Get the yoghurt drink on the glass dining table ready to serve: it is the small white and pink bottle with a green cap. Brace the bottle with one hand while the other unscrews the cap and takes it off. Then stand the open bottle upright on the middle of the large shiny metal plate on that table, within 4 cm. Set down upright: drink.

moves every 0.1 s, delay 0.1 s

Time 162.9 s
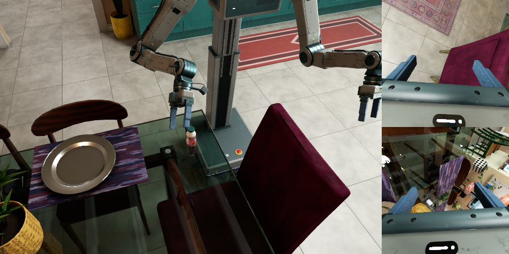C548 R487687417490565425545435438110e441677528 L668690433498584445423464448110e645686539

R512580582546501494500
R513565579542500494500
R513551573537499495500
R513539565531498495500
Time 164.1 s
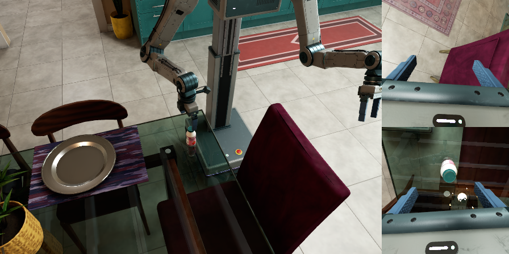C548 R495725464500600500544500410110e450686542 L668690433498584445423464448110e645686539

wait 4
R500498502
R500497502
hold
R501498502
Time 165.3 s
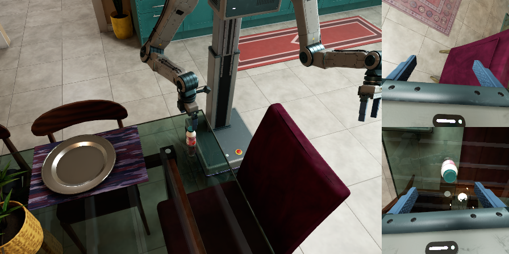C548 R495724465500600500544500410110e450686542 L668690433498584445423464448110e645686539

R508513494500500500460
R508525494500500500460
R506532497500500500460
R503532499
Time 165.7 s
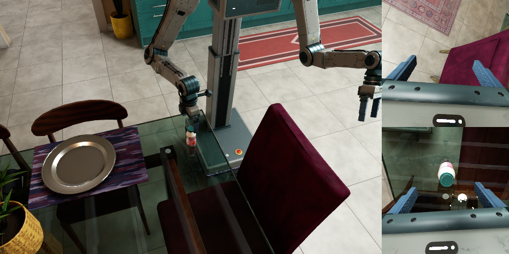C548 R497729463500600500544500410107e454689542 L668690433498584445423464448110e645686539

R501526501500500500460
R500516501
hold
hold
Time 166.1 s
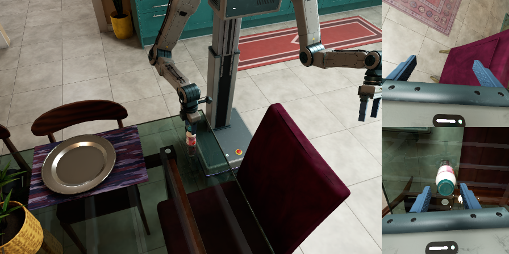C548 R497737463500600501544500410056e459691544 L668690433498584445423464448110e645686539

R500500501499500500460
R501499501499500500460
R501498502500500500465
hold
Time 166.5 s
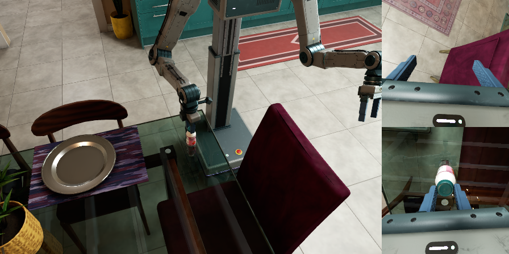C548 R497738463500600500544500410033e459691545 L668690433498584445423464448110e645686539

R500499501500500500500
hold
hold
hold
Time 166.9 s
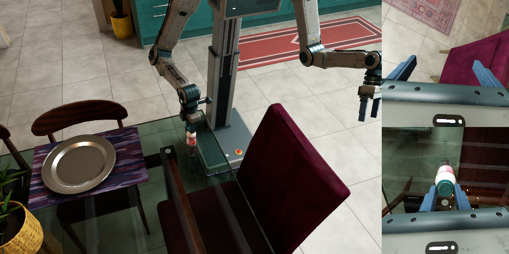C548 R497738463500600500544500410033e459691545 L668690433498584445423464448110e645686539

R500494501 L496497499499496505475
R500489501 L490496496499492511500
R501482500500501500500 L483495491499485520500
R502475498500503500500 L476493487499480527500
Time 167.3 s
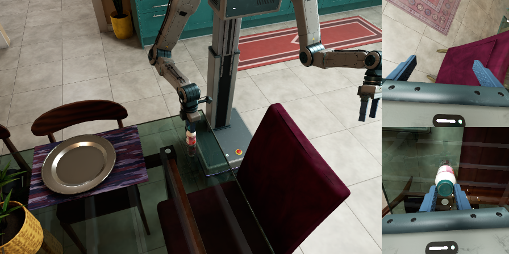C548 R497736463500600500544500410033e459691544 L667690432495583444428459445110e645686539

R505468493499506500500 L472492485500476532500
R508464488499509500500 L470491484501474535500
R514464480497511500500 L469491484503473537500
R518467473495512500500 L470491483505473538500
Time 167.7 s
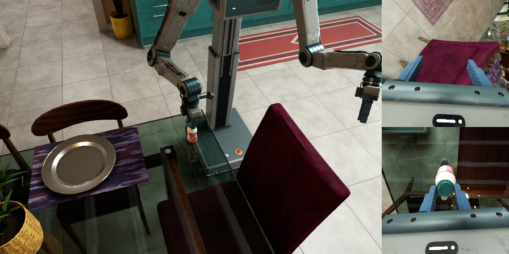C548 R499727460500600499538499407033e458690540 L658688427482579442461440430085e643685536

R523471467493512499500 L470490483506474538500
R524474464491512499500 L470490483508474538500
R525476463490512498500 L470490484509475538500
R525477462489512498500 L470490485510475538500
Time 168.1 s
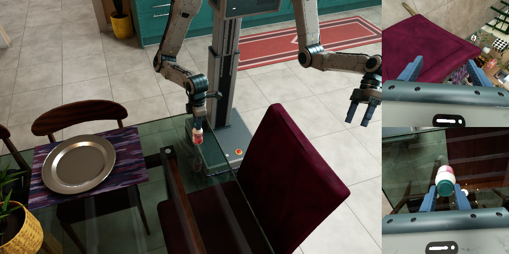C548 R505718450500600492525492404033e466693532 L649685421468573439509439422085e641684533

R526477462488512497500 L470490485511476538500
R526477462488512496500 L470490485512477539500
R526477462488511496500 L471490484514478539500
R526477462489511495500 L471490485515478539500
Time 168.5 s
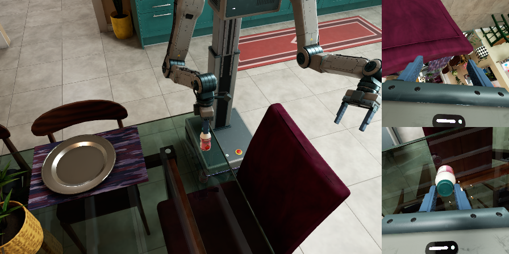C548 R513712438502598480512480403033e477695525 L639683416456564437551461424085e638683530

R526477461489511494500 L471490485517479538500
R526476462490511494500 L471490485518480538500
R525476462491511494500 L472489485518481538500
R526476463493511494500 L472489485519481538500
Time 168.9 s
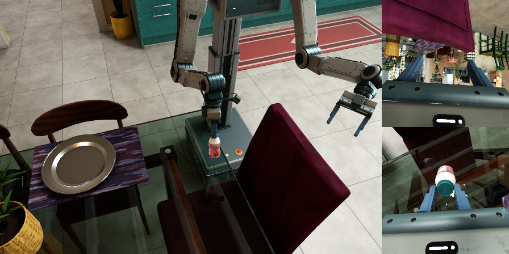C548 R522705425505595469499469405033e487695517 L630680410445555437576501435085e635681527

R526477464495511494500 L473489485520482538500
R526477465497511494500 L473490485521483538500
R525476466499511494500 L473490485522484537500
R526475466500510494500 L473490485523485537500
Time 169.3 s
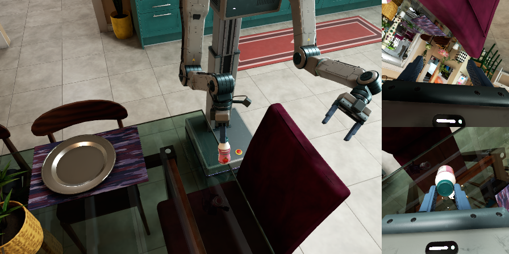C548 R530698413507593464485465408033e498693508 L622677405437544436577546456085e632680524

R526473467501510494500 L473490486524486537500
R526472468501510494500 L474489486524486537500
R526471470503511495500 L473490486525487537500
R526470472504511495500 L474490486526488537500
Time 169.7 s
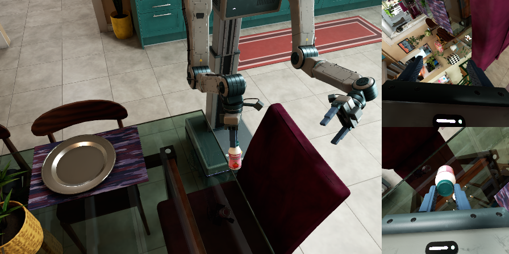C548 R538691403508593464473468409033e508688497 L613675400432534435556581484085e628678521

R525469473506511496500 L474490486526489537500
R526468474508511497500 L475490486527490537500
R525468476509511498500 L475490486527490536500
R525467477510511499500 L475490486527491536500
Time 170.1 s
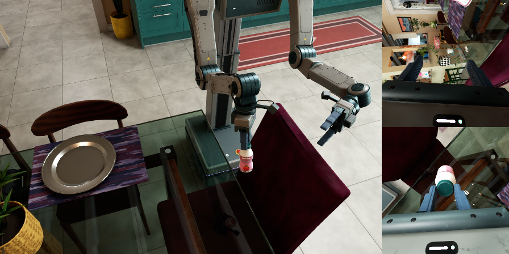C548 R546682394508595470461476411033e517679486 L605672395428524435519597514085e624676518

R525467478511511499500 L475491486528492536500
R525466478512511500500 L476492485528492536500
R525466478512512501500 L476492485529493536500
R525466478512512501500 L476494484529493536500
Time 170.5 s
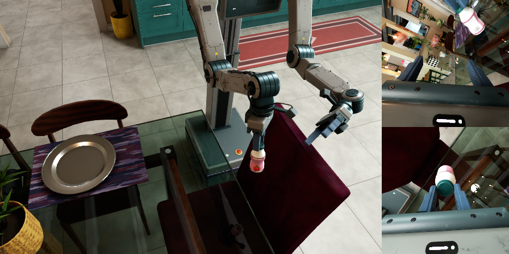C548 R554672386506598482450487414033e526665473 L597670390426515434479588543085e620673515

R525466477511512502500 L477495484529494536500
R525465478510511502500 L477495484529495536500
R526466479509512502500 L478496484529496535500
R528467481507512501500 L478497484530496535500
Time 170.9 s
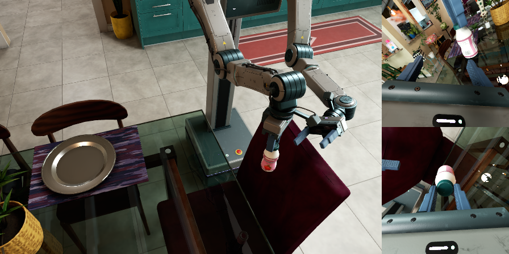C548 R562662378502600494440496420033e533646463 L590669384426507433447555564085e616670512

R533470487505513501500 L479497484529496534500
R537474495503513501500 L479498483527497532500
R537481503502512501500 L479500483520498523500
R534487509500509500500 L479501482512499514500
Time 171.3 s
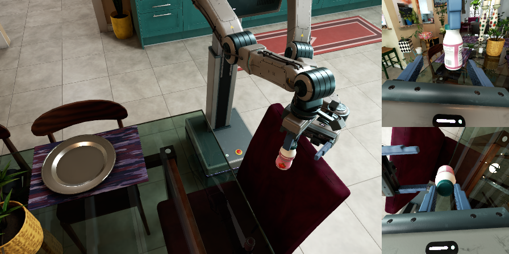C548 R572654374500600500429500430033e540624456 L583668378428501431431511572085e614665508

R528492512 L484501487
R521496511
R513498509500501500500
hold
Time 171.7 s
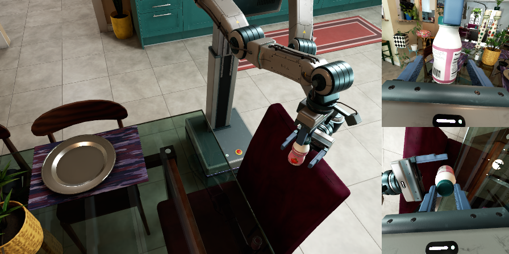C548 R581652376500600500425500434033e545620457 L578669373428500431431500572085e613658502

hold
hold
hold
hold
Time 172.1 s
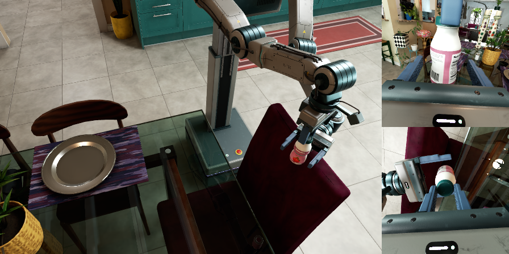C548 R582652377500600500425500434033e546619458 L578669373428500431431500572085e613657502

hold
L500497504
R499497504 L500496505
L500496505
